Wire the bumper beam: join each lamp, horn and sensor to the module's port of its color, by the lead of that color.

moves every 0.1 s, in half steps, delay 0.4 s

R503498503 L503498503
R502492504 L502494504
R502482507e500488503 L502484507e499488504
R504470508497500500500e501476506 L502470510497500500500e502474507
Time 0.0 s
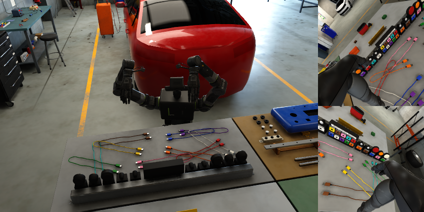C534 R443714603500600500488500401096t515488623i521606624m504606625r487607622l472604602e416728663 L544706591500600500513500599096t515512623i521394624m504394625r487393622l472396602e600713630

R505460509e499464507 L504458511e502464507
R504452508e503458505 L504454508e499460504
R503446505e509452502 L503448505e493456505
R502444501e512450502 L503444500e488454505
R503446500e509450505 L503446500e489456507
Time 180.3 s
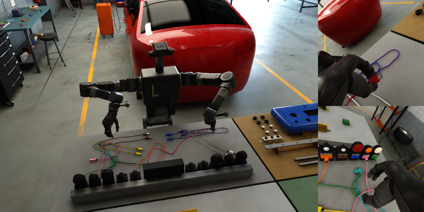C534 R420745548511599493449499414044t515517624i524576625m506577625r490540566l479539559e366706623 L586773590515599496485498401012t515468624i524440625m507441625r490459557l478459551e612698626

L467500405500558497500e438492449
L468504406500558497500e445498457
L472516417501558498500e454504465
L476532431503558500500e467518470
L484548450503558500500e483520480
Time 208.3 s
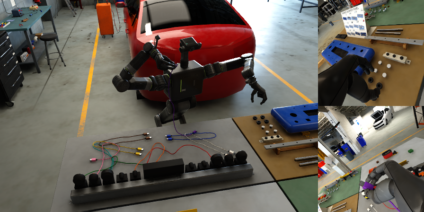C534 R516656595589537473472499404012t515531624i524559626m506558624r490543556l478542551e428694618 L670744625494599487411500545045t515483624i523424625m506423625r490460566l478461560e674703719

hold
hold
hold
R501498498
hold
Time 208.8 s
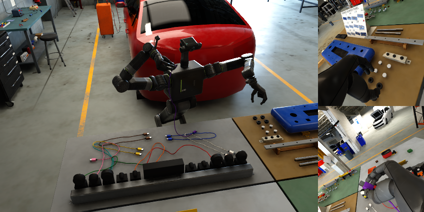C534 R516656595589538474472499404012t515531624i524559626m506558624r490543556l478542551e428695618 L671744625494599487411500545045t515483624i523424625m506423625r490460566l478461560e674703719

hold
hold
hold
hold
hold
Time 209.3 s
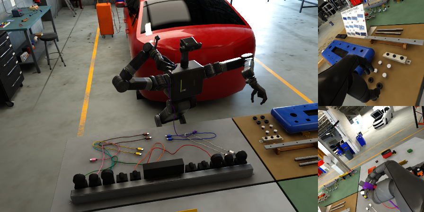C534 R516656595589538474472499404012t515531624i524559626m506558624r490543556l478542551e428694618 L671744625494599487411500545045t515483624i523424625m506423625r490460566l478461560e674703719

hold
hold
hold
hold
hold
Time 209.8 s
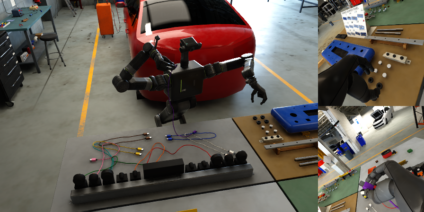C534 R516656595589538474472499404012t515531624i524559626m506558624r490543556l478542551e428694618 L671744625494599487411500545045t515483624i523424625m506423625r490460566l478461560e674703719

hold
hold
hold
hold
R510492488
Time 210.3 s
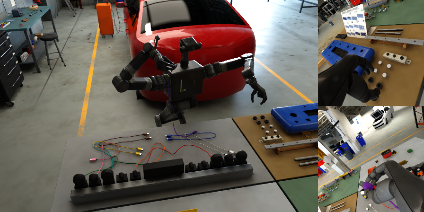C534 R516656595589538474472499404012t515531624i524559626m506558624r490543556l478542551e428695618 L671744625494599487411500545045t515483624i523424625m506423625r490460566l478461560e674703719

R520484475500500497500
R539470457498500493500e521474487
R554460441498500490500
R563452433498500490500
R567450428498500490500
R567448426496502489500
